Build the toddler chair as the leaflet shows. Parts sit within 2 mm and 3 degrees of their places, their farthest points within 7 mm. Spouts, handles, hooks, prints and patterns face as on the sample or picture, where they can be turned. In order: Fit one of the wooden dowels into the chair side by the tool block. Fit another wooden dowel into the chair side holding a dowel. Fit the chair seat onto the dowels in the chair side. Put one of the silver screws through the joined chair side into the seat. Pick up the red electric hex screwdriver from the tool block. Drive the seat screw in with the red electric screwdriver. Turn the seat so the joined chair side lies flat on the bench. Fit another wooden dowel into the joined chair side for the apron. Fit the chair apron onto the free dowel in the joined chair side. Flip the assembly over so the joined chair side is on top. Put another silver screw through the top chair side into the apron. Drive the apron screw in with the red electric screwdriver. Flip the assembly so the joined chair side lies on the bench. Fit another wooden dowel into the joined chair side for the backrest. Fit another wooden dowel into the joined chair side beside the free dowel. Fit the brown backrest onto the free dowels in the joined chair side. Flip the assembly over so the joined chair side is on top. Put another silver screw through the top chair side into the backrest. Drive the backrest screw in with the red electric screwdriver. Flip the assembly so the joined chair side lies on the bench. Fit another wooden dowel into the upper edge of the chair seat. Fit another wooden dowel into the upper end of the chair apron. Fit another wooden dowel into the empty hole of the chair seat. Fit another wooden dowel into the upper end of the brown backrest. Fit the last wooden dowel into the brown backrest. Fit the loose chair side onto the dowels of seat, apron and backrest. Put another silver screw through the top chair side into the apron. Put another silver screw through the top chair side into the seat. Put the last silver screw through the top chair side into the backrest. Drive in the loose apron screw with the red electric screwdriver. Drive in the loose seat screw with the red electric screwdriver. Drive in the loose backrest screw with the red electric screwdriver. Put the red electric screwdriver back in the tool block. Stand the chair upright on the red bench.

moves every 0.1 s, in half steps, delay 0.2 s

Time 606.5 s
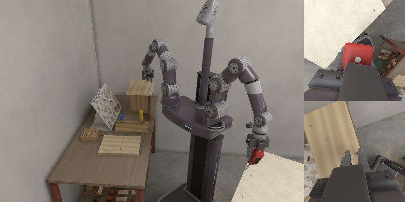C527 R495697728510587548598501478022e512600655 L631705490500600499400500499046e606594526

R500458500e500458500 L498456499e500458500
R500458500e500458500 L498456499e500458500
R498458499e500458500 L498456499e500458500
R498458499e500458500 L500456500e500458500
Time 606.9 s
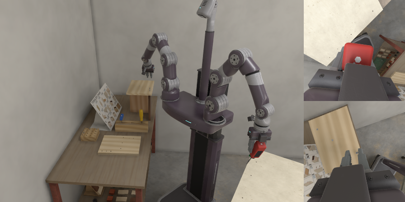C527 R495686728510587548598501478022e513590654 L631695490500600499400500499046e605584527

R498462499e499458502 L500460500e501460498
R498472499e497464505 L498470499e506464492
R498486499e498480503 L498484499e506480492
hold
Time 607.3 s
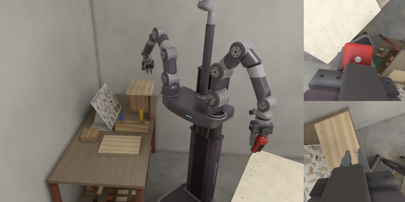C527 R495677728510587548598501478022e513581655 L631686490500600500400500499046e606575527

hold
R500496500
hold
hold
